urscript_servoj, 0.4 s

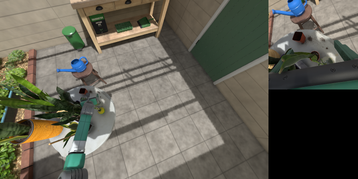R joints 84 -44 -78 73 -14 -28 148, 462 406 754, 64 37 -67, 37 -92 -15, 110. Torso joints 315. Camera 256 3 1523, 36 2 -93, 5 -100 0
servoj([1.4720, -0.7699, -1.3662, 1.2714, -0.2388, -0.4805, 2.5817])
rq_move(1)
set_torso([0.315])

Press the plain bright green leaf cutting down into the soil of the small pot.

servoj([1.4772, -0.7734, -1.3616, 1.2606, -0.2291, -0.4639, 2.5882])
